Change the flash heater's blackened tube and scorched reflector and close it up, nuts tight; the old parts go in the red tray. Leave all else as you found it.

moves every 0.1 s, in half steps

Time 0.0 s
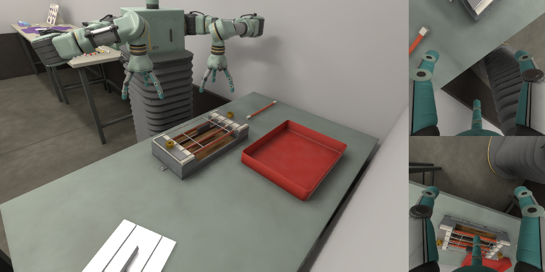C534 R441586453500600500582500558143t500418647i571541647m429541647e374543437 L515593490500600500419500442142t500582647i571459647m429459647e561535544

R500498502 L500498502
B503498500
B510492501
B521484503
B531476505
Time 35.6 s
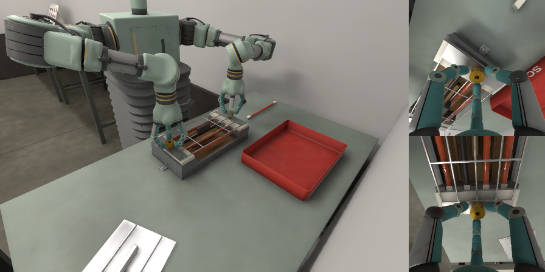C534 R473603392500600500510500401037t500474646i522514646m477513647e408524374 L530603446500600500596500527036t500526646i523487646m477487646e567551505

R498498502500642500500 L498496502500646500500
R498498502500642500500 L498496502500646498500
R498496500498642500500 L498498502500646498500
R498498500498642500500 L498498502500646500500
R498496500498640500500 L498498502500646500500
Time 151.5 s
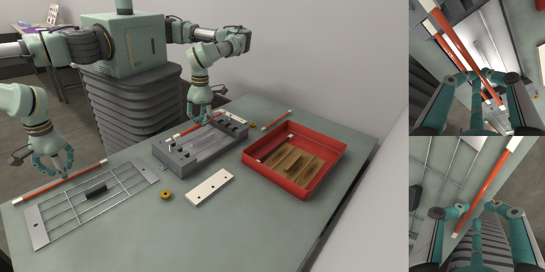C534 R392617370500600500430500572033t500476647i521512646m479512646e325542385 L498604425503600498570496428005t500517647i505495646m494496645e535542485

L490530495
hold
hold
hold
L500496502
hold
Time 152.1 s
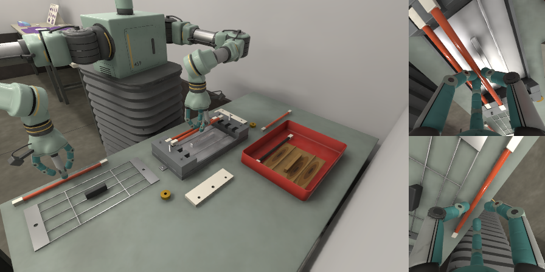C534 R392617370500600500430500572033t500476647i521512646m479512646e325542385 L496608424503600497570496428005t500517647i505495646m494496644e534545484

hold
L502496504498502502500
L502496504498502504500
L502496504498504506500
L500498504
L500502504498502502500
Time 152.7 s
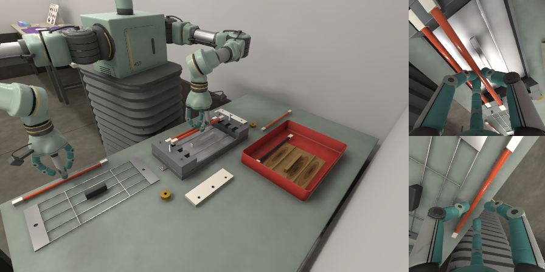C534 R392617370500600500430500572033t500476647i521512646m479512646e325542385 L497608424500600497568498427005t500517647i505495646m494496644e535545485

L500506502
L500510502
L500510502
L498512504
L498512504
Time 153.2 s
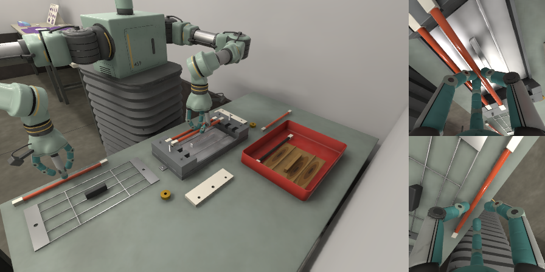C534 R392617370500600500430500572033t500476647i521512646m479512646e325542385 L497610424500600496568497427005t500517647i505495646m494495645e535547485

L498514502m516510489
L500512502
L500510502
L500508504
hold
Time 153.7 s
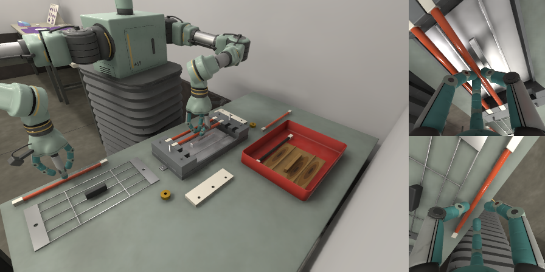C534 R392617370500600500430500572033t500476647i521512646m479512646e325542385 L497613424500600496568497427005t500517647i505495646m494496645e535549485

hold
hold
R498508502 Lt500485492i486511488m514509490
R496518502 Lt500494496i497504495m503502496
R496528502 Lt500504499i511496500m490495501
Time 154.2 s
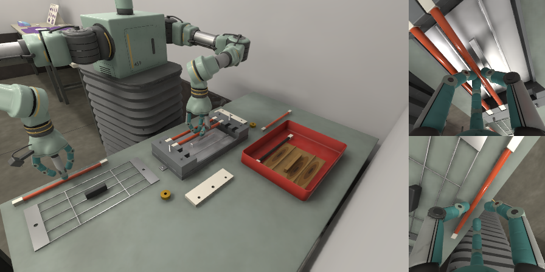C534 R391619370500600500430500572033t500476647i521512646m479512646e325542385 L497613424500600496568497427006t500517646i505495645m494495644e535549485

R496532502 Lt500507500i516493501m485492502
R498528502 Lt500507501i517493502m486493503
R498522502
Li504498501
hold
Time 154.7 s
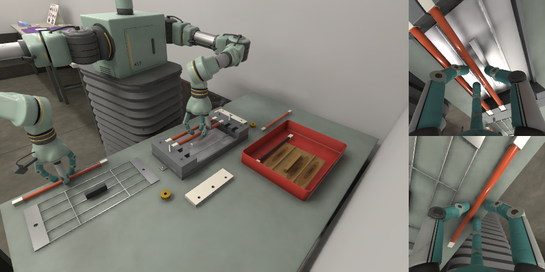C534 R391624370500600500430500572033t500476647i521512646m479512646e326543384 L497613424500600496568497427034t500525647i522487646m479488646e535549485

Lt500499500i499500500
Rt500505499i497498500m503498500
Rt500506500m504498500
Ri497498500m504498500
Rt500505500i496498500m504498500
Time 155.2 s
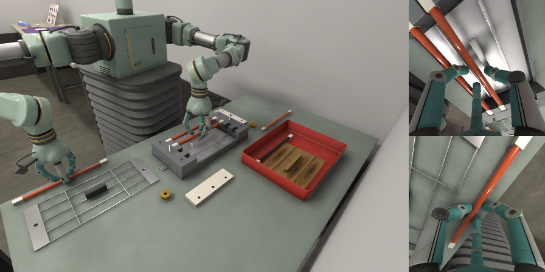C534 R391624370500600500430500572025t500481647i518510646m482510646e326543384 L497613424500600496568497427033t500524647i522487647m479487646e535549485

Rt500505500m504498500
Rt500505500i496498500m504498500
Rt500501500i496498500m504497500
Rt500499500i496497500m505497500
Ri496497500m505496499
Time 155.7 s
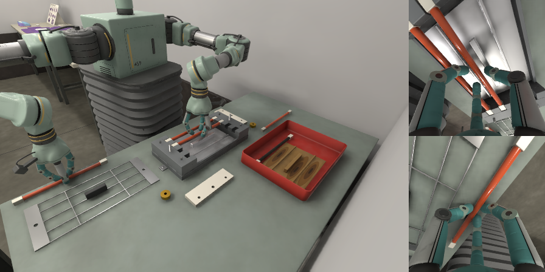C534 R391624370500600500430500572017t500483647i514508647m487508647e326543384 L497613424500600496568497427033t500524647i522487647m479487646e535549485

Ri496497500m505496499
Rt500501499i495497499m505496499
Ri495497499m505496499
Ri495496499m505496499
Rm505496499
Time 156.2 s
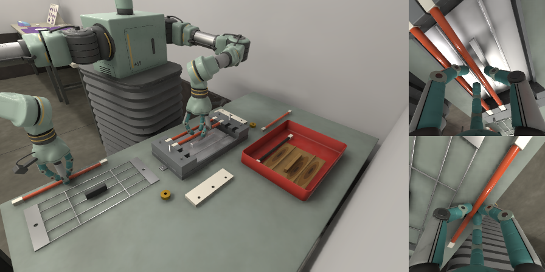C534 R391624370500600500430500572011t500481647i509506647m492506647e326543384 L497613424500600496568497427033t500524647i522487647m479487646e535549485

Ri495497499m505496499
Ri497497499m503498499
Rt500509496i492495495m508494494
R500500502t500515493i485491489m516490488
Rt500519491i480488485m520487485
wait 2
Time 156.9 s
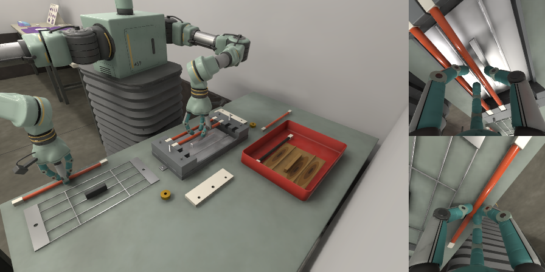C534 R391625370500600500430500572006t500482647i506504646m495504646e326543384 L497613424500600496568497427033t500524647i522487647m479487646e535549485

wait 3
L500498504
hold
hold
R500482502 L498480504
R504466502 L500462504
R522446502 L509444507
R544436503e526504470 L523440514
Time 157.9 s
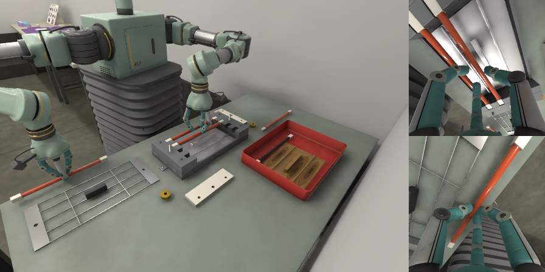C534 R393619370500600500430500572006t500483647i506504646m495504646e326542384 L498608425500600496568497427033t500524647i522487647m479487646e535546486

R574434502 L552444530
R596436503 L582454544
R613442505 L605468556502500502500
R621448509500500498500 L617478563
R623456513 L621488565
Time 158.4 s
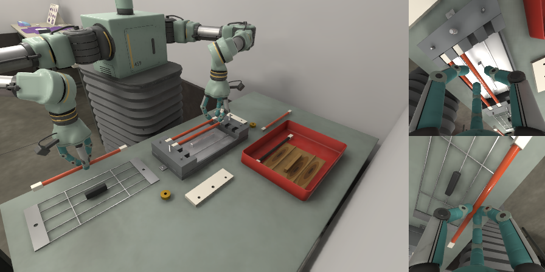C534 R414608370500600499430501572006t500483647i506504646m495504646e341543370 L516600434499600497568498427033t500524647i522487647m479487646e542539499

R622460517 L623494567502498500500
R622464523498500498500 L621502567
R623468529 L623504567
R623472535 L623510567502500498500
R621474539e649484458 L623512567e509498543
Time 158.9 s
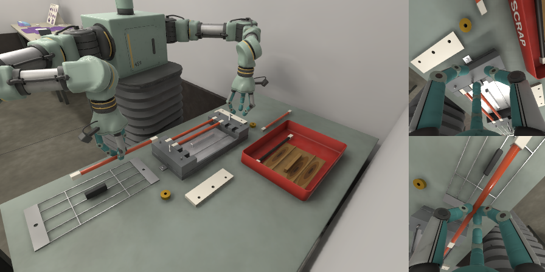C534 R439601375501600499430502572006t500483647i506504646m495504646e369541355 L541601447499600498569499427033t500524647i522487647m479487646e547537518

R622476543500500498500 L621516565e508506554
R620478547 L621518565
R616480553 L621520567500498500500
R615484559 L621524567
R611488564498500498500 L619530565502498500500
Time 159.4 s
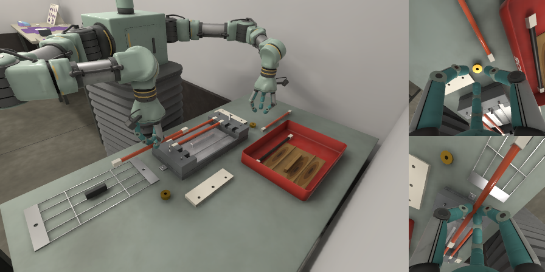C534 R464597385501600498430502572005t500483647i506504646m495504646e399537351 L567606461499600499569500428033t500524647i522487647m479487646e548538529

R612490568 L617534563
R608494572 L609538560502500498500
R604498576500500498500 L598542555502500498500
R600502581 L575542540
R597506583 L548540528
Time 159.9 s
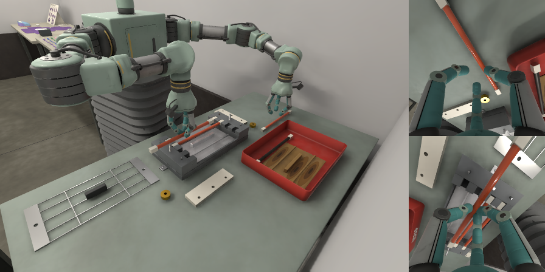C534 R486597401502600497430503572005t500483647i506504646m495504646e428538357 L588615472499600500569500428033t500524647i522487647m479487646e548543530

R593512585 L523528514
R585520584
R570530573498500496500
R553538558
R531542536
